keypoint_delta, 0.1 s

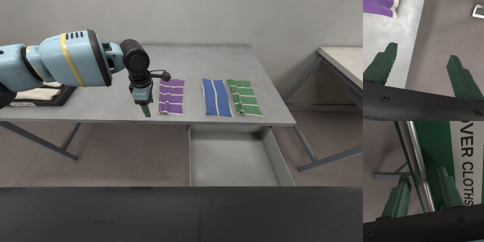R 248 618 -26, 2 41 91, 1 -91 41, 36. L -134 395 347, -1 100 -1, -1 -1 -100, 69. Base. Head 0 55. Camera 1309, 0 82 57, 100 0 0

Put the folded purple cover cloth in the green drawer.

R500493488500501499500501500 L500500500 E500500
